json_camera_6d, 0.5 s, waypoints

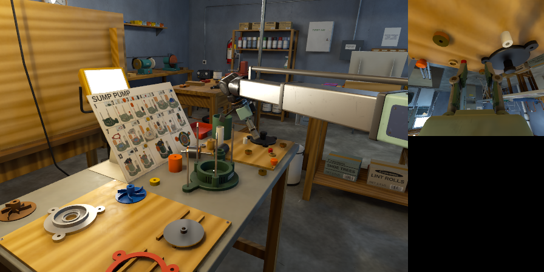R 210 -10 1097, 46 84 28, 2 -32 95, 36. Base. Camera 406, 2 -95 -32
{"arm": {"position": [0.210, -0.010, 1.097], "rotation": [-0.886, 0.435, 0.162, 0.016, -0.320, 0.947], "gripper": 0.036}, "base": [0.000, 0.000, 0.000]}

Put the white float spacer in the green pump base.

{"arm": {"position": [0.204, -0.037, 1.099], "rotation": [-0.885, 0.447, 0.126, -0.028, -0.322, 0.946], "gripper": 0.036}, "base": [0.000, 0.000, 0.000]}
